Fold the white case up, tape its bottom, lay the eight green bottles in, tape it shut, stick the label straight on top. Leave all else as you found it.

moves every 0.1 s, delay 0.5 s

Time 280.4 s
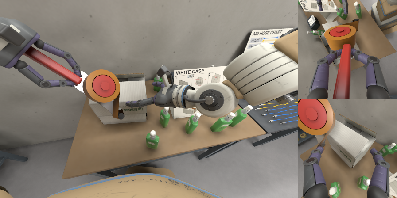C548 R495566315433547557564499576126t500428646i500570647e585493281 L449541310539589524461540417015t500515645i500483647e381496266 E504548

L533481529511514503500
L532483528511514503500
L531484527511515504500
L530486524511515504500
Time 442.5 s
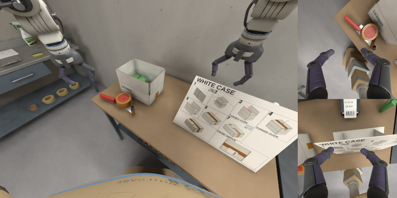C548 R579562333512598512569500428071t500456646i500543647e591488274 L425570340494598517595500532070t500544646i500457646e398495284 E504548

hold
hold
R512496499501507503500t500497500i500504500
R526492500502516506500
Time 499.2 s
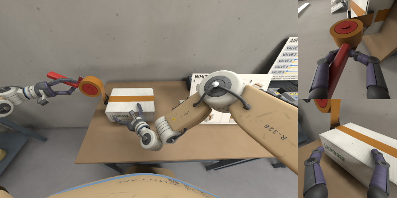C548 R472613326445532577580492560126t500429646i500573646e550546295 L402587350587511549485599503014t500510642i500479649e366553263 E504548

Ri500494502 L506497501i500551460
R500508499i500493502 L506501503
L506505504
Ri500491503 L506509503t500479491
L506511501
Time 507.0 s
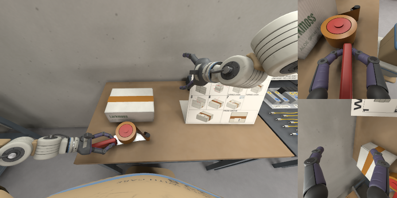C548 R540563345478553582499584446126t500429646i500571647e607518285 L453632293576558528535500406015t500517646i500485645e363551257 E504548

R501498498
L501499499
hold
R501499498
Rt500501500i500499500 Lt500469482i500543470
R506498500499504504500t500512500i500488500 Lt500484493i500523489
R513495503498509509500e503493495 Lt500501500i500500501
R521492506498516515500t500510499i500489499e505482490 L502498499t500502500i500498500
R528490507497521520500t500505499i500489499e505476486 Lt500504500i500496500e499502498
R532489508497524523500t500505500i500489500e506482487 L501497499t500511500i500489500
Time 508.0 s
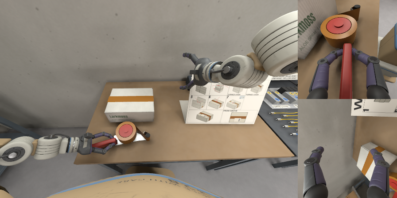C548 R540563345478553582499584446126t500429646i500571647e607518285 L453632293576558528535500406015t500516646i500485645e363551257 E504548

R534488508498525524500t500505500i500487500e507489489 L500497499t500519500i500479500
R533488507499524524500t500506500i500487500e507488488 L501494500t500514499i500484500
R534488506499524525500t500508500i500488500e508491488 L501491499t500507500i500491500
R533487504500524525500t500508500i500488500e507491489 L501483499t500501500i500498500
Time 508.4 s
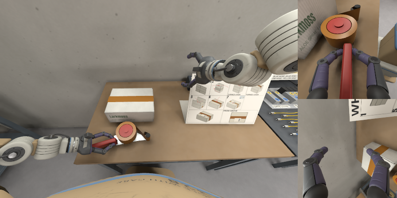C548 R546561347483552584476581446100t500441646i500558647e610512281 L453632293576559528535500406020t500519646i500482646e363551257 E504548

R533488503501524525500t500508500i500488500e507492489 L501473499
R532487502503524525500t500508500i500488500e507493489 L500465499
R533488501504523525500t500508500i500488500e506492488 L500460499
R533487500504523526500t500511500i500495500e507494488 L504455504505507502500
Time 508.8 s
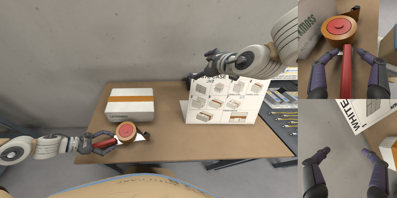C548 R560556351495550586433563460078t500448646i500542646e613506276 L453631293576559528535500406054t500536646i500465646e362550255 E504548

R532487499504523526500t500512500i500495500e507496489 L508451511512518505500
R531489499505523526500t500512500e506495489 L508451516517525507500
R532489499506523526500t500501500e506495489 L507451520519527508500
R531488497507522526500t500509497i500484495e507497489 L506455522519527508500
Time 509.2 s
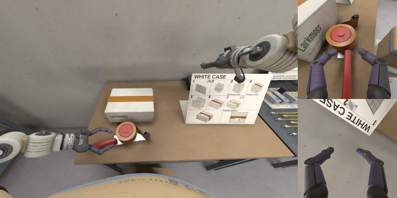C548 R573552353507549587406533489054t500459646i500529647e616503270 L453619293576559529535500406056t500536646i500464646e360544248 E504548

R530489495508521526500t500505500i500499500e506496488 L506459523519527508500
R530489495508521526500t500513497i500485495e506497488 L505462524519527507500
R530489494509522526500t500501501i500507502 L504463525519527508500
R529490493509522526500t500498501i500507502 L504466525519527508500
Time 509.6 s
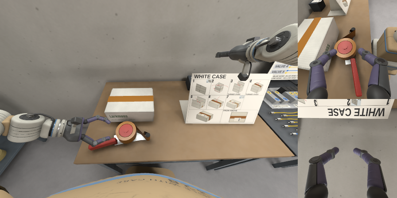C548 R587547353517548586403495522034t500473646i500523646e620501265 L455600298577560520510520402055t500536646i500464646e360540250 E504548

R529491493510521525500e506498489 L504469525519527508500
R528491492511521526500e506497488 L504471524520527508500
R527491491511520525500e507502490 L503473521519526508500
R524493491510518522500e507505493 L502476517517523507500
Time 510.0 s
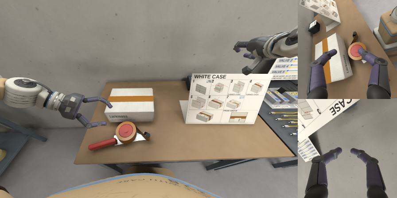C548 R600543352526546585423457547014t500481644i500512644e623500260 L456583307576565507470544416055t500536646i500464646e364534264 E504548

R519495493508514518500 L502481513514518505500
R511495495505509511500 L502489508509512504500
R504497497502504505500
L500498500
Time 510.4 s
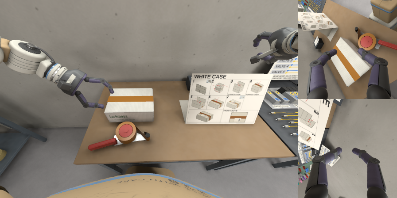C548 R612539349534546582462427556027t500478646i500521647e626501254 L457571317569573498437558449055t500536646i500464646e373523277 E504548

hold
hold
hold
hold
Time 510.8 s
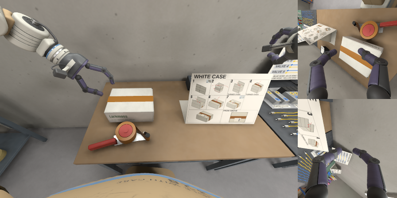C548 R619538347538546580490416553028t500477646i500522647e628502253 L458565323563578495424560475055t500536646i500464646e379517281 E504548

R499498499 L499500498
hold
hold
R499499498
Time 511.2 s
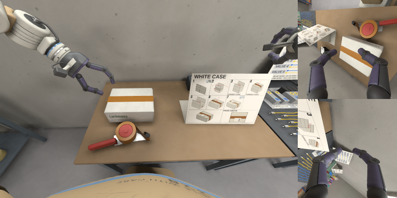C548 R619538347538546580490416553028t500477646i500522647e628502253 L458565323562578496424560475055t500536646i500464646e379517281 E504548

hold
B499501501
B494505510
B484513525
B474521541
B465528555
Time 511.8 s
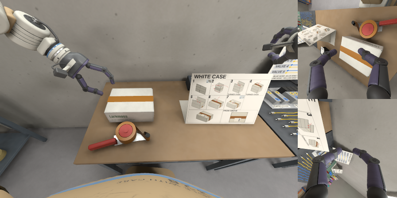C548 R618538347538546580490416553028t500477646i500522647e628502253 L457565323562578496424560475055t500536646i500464646e379517281 E504548

B459532565
L499499499 B454535570
B455535569
B459532563
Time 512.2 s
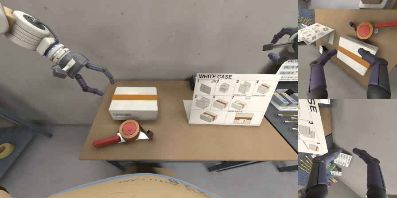C548 R618538346538546580490416553028t500477646i500522647e626502251 L457565322562578496423559475055t500536646i500464646e376517279 E504548

B466527554
B475520540
B486512522
B496506512
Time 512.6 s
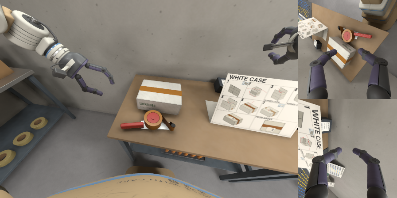C548 R619537347538546580490416553028t500477646i500522647e629502253 L457565322563578496424560475055t500536646i500464646e379517281 E504548

B505506516
B511511531
B516518547
B520522558
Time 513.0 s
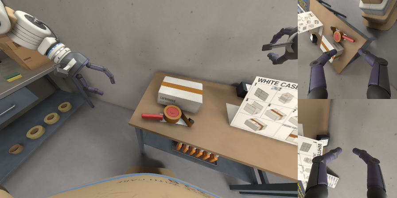C548 R619537348538546580490416553028t500477646i500522647e629502254 L458565323563578496424560475055t500536646i500464646e381517283 E504548

B523525566
B524527570
B522526567
B520523562
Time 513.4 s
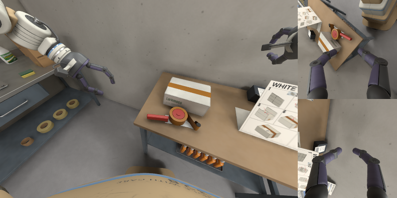C548 R618538348538546580490416553028t500477646i500522647e626502254 L457565323562578496424559475055t500536646i500464646e377517282 E504548

B516519550
B512513535
B506507518
hold
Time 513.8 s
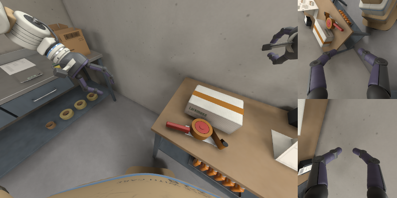C548 R619538347538546580490416553028t500477646i500522647e628502252 L457565323563578496424560475055t500536646i500464646e379517280 E504548

hold
hold
hold
hold
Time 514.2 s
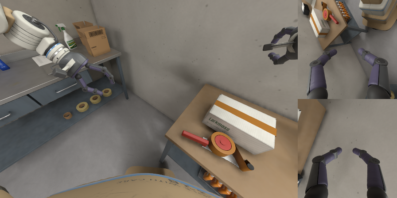C548 R619537347538546580490416553028t500477646i500522647e629502252 L457565322563578496424560475055t500536646i500464646e380517280 E504548

R499502499e502510505 L499502499e502508504
R500508498e505525509 L500508498e502520507
R501517498e505534511 L501516498e503531509
R501523499e503532508 L501523499e503536509
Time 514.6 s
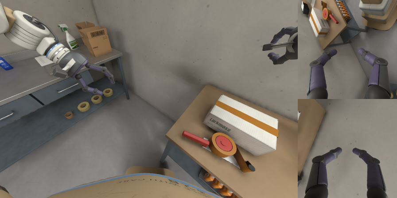C548 R618538347538546580490416553028t500477646i500522647e628502253 L457565323562578496424560475055t500536646i500464646e379517281 E504548

R500524499e501526504 L500525499e503535508
R499521498e500522502 L499521499e503530506
R499520498e499521502 L500520498e503529506
R500519498e499521502 L500520498e503528506
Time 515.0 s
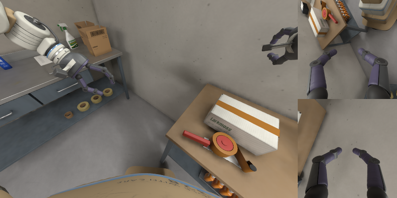C548 R619539347538546580490416553028t500477646i500522647e629507255 L457566323563578496424560475055t500536646i500464646e379521283 E504548

R500520499e499521502 L500520499e503528506
R500521499e499521502 L500520499e504529506
R499519499e499521502 L500519498e504529506
R499518498e499521502 L500518498e503527506
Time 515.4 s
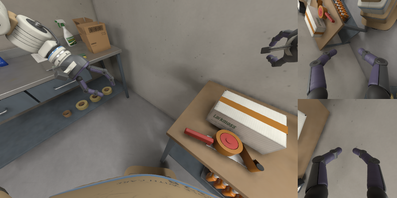C548 R618540346538546580490416553028t500477646i500522647e630508255 L457567322563578496424560475055t500536646i500464646e379526284 E504548

R500512498e498518501 L500514499e503521504
R500505498 L500506499e503510503
hold
hold
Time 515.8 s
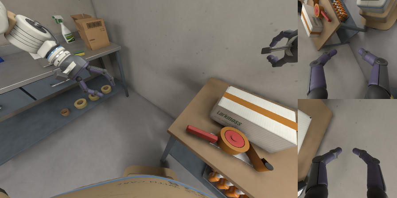C548 R618540346538546580490416553028t500477646i500522647e630508255 L457567321563578496424560475055t500536646i500464646e380529286 E504548

hold
hold
R513506497500501500500e506505493
R527513494500503501500e511508484
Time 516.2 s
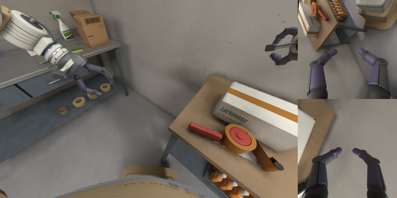C548 R618537345538546580490416553028t500477646i500522647e630507254 L457565321563578496424560475055t500536646i500464646e380529286 E504548

R542520490499509504500e512510484
R552525486498515506500e510512489
R556527482497519507500
R554525479497519506500
R554524474497521504500
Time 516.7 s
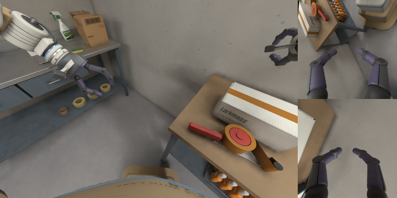C548 R622540345539546580491416553028t500477646i500522647e632508250 L457565321563578496424560475055t500536646i500464646e381529286 E504548

R553523471497521502500
R551522469497520501500
R551522467497520500500e503508496
R550521464496520499500
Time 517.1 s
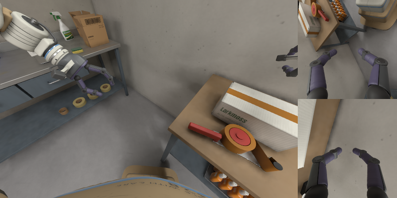C548 R643551339551552568510418556028t500477646i500522647e636514246 L457565321562578496424560475055t500536646i500464646e380529286 E504548

R547519463497520498500
R545520461497519496500
R544519460496518495500
R544519457495519494500
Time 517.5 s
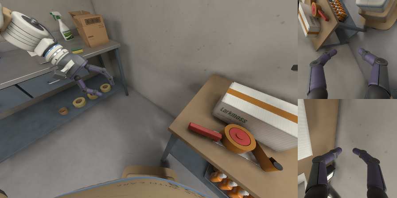C548 R666561326566557549529421554028t500477646i500522647e639520243 L457565321562578496424560475055t500536646i500464646e380529286 E504548

R544519456495519493500
R541519456496518492500
R540520454496517492500e502517499
R539520453495516491500e503519501
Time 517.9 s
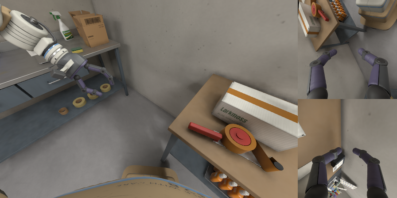C548 R687570311578557526541422548028t500477646i500522647e640524241 L457565321562578496424560475055t500536646i500464646e380529286 E504548

R537520454494516489500e500519507
R530517460495514490500e499517509
R520512471496509492500
R511505483498505495500
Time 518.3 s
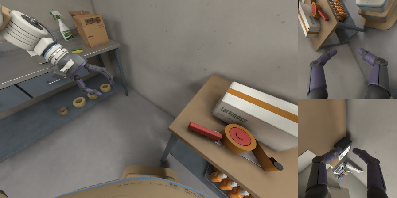C548 R706579292586550500545421542028t500477646i500522647e641530240 L457565321562578496424560475055t500536646i500464646e380529286 E504548

hold
hold
hold
hold
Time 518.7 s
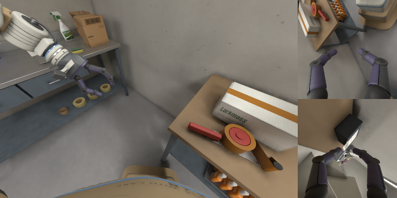C548 R720587274590538478544419538028t500477646i500522647e641537242 L457565321562578496424560475055t500536646i500464646e380529286 E504548

R499499499
R503501497
R511504493
R517506491
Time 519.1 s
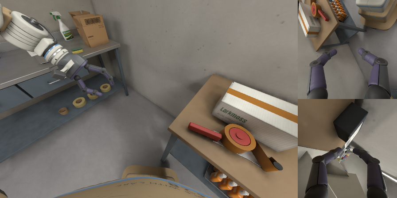C548 R722588271590535475542418538028t500477646i500522647e641538242 L457565321562578496424560475055t500536646i500464646e380529286 E504548

R519506492
R518505493
R516504494
R513503495
R510502497
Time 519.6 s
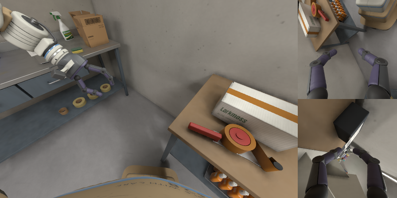C548 R726590269590535475543418538028t500477646i500522647e641539242 L457565321562578496424560475055t500536646i500464646e380529286 E504548

R506500497
hold
hold
hold
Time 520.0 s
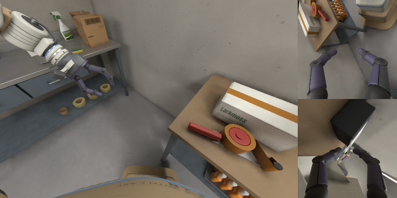C548 R733593267590535475543418538028t500477646i500522647e640541245 L457565321562578496424560475055t500536646i500464646e380529286 E504548

hold
hold
R497498500
hold
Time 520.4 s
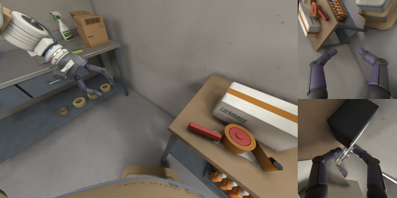C548 R736594266590535475543418538028t500477646i500522647e640542246 L457565321562578496424560475055t500536646i500464646e380529286 E504548

R497497500
hold
hold
Rt500502500i500498500
Rt500505500i500495500
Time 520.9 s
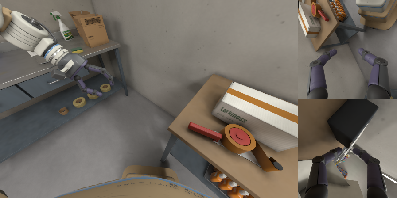C548 R736594267590535475542418538028t500477646i500522647e640542245 L457565321562578496424560475055t500536646i500464646e380529286 E504548

hold
Rt500505500i500495500
Rt500505500i500495500
Rt500505500i500495500
Rt500505500i500495500
Rt500505500i500495500
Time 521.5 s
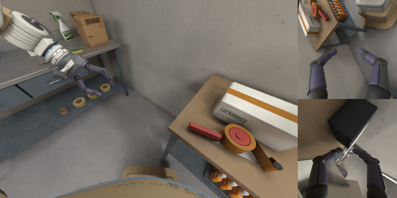C548 R735594267590535475542418538022t500481646i500519647e640542245 L457565321562578496424560475055t500536646i500464646e380529286 E504548

Rt500505500i500495500
Rt500505500i500495500
Rt500505500i500499500
Rt500502499i500495498
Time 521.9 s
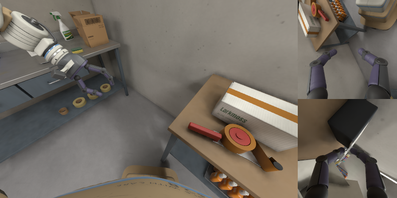C548 R735594267590535475542418538010t500487646i500513647e640542245 L457565321562578496424560475055t500536646i500464646e380529286 E504548

Rt500505497i500489495
Rt500509495i500483492
Rt500510495
R499496499t500510495i500483492
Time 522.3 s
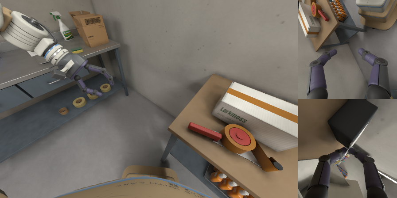C548 R735594267590535475542418538002t500491646i500510647e640541245 L457565321562578496424560475055t500536646i500464646e380529286 E504548

R499493499
R498488499
R498481499
R497474500
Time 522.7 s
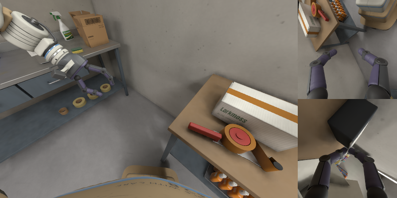C548 R736594267590535475542418538000t500493646i500509647e640542245 L457565321562578496424560475055t500536646i500464646e380529286 E504548

R497470503500500500500t500507497i500487494
R496468505t500504499i500492497
R495466508t500503499i500493497
R491465509i500494497
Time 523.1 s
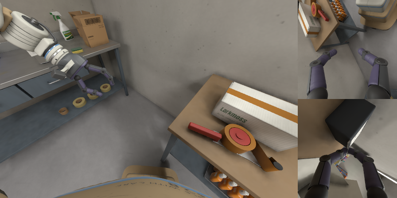C548 R735591267590535475542418538000t500494645i500507646e641539243 L457565321562578496424560475055t500536646i500464646e380529286 E504548

R487465511t500505498i500492496
R489475508t500506497i500490495
R494488504t500507497i500488495
R498496500
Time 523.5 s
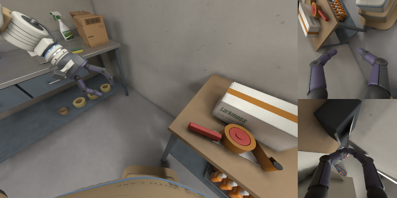C548 R735579269590536475543418538000t500494645i500506646e641535241 L457565321562578496424560475055t500536646i500464646e380529286 E504548

Rt500503498i500493497
Rt500503499i500495498
Re500504500
hold
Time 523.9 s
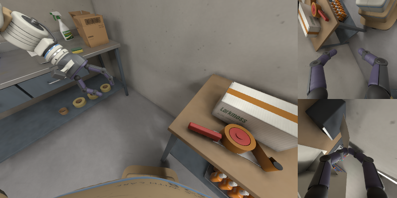C548 R731568273590536476543418538000t500494645i500507646e641532241 L457565321562578496424560475055t500536646i500464646e380529286 E504548

Re501509496
hold
Re502509496
Re501511495
